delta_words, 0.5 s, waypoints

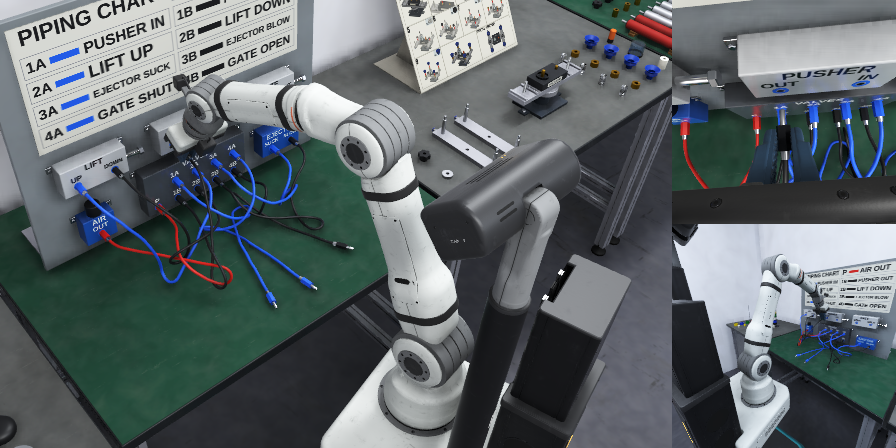R -262 1006 1240, -33 87 37, 75 0 66, 13. Base. Camera 1222, 3 69 72, 100 -4 0

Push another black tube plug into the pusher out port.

R left 8 up 1 away 10 tipnear 1 tipright 1 close 12 B501500500
